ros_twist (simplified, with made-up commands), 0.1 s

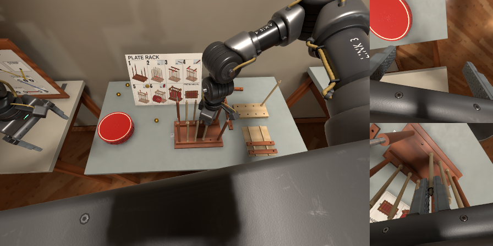R 399 -164 1029, 0 0 -100, -78 62 0, 9. L 402 380 1133, 0 0 -100, -87 50 0, 110. Base. Head -11 61. Camera 114 -13 1573, 47 -9 -88, -18 -98 0

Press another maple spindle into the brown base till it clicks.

right_twist: {linear: {x: 0.000, y: -0.003, z: -0.052}, angular: {x: 0.00, y: 0.00, z: 0.00}}
right_gripper: {position: 0.000}
left_twist: {linear: {x: 0.000, y: 0.000, z: 0.000}, angular: {x: 0.00, y: 0.00, z: 0.00}}
left_gripper: {position: 0.110}
cmd_vel: {linear: {x: 0.000, y: 0.000}, angular: {z: 0.00}}
head: {pan: 0.00, tilt: 0.00}
